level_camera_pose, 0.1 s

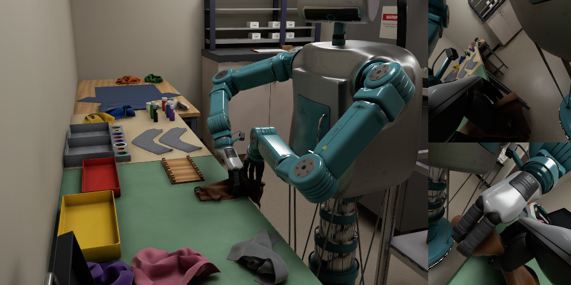R 66 570 1278, 1 100 -2, 32 -3 -95, 25, tips 16 28 124, 21 68 125, 5 69 125. L 130 564 1299, 0 100 0, 29 0 -96, 48, tips 15 -16 124, 21 -78 125, 4 -78 125. Base. Camera 589, 0 31 95, 100 0 0
R517643569501600498532497405025t500500500i500500500m500500500 L533641575500600500529500404048t500500500i500500500m500500500 B500500500

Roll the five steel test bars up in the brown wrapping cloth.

R516644570501600498532498405010t501516496i500489498m500495499 L533641575500600500529500404049t500501500i500499500
